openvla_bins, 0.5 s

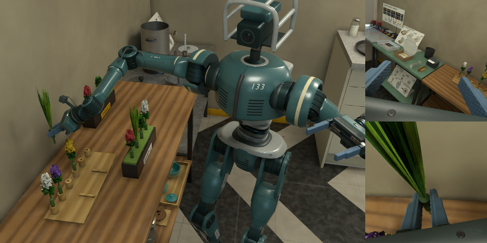R -523 43 1430, -84 48 25, -7 -55 83, 14. L 397 61 1007, -92 30 -24, -38 -55 74, 110. Base. Camera 1080, 0 -83 -56

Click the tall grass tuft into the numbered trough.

141 82 206 129 111 118 0 128 128 128 128 128 128 255 128 128 128
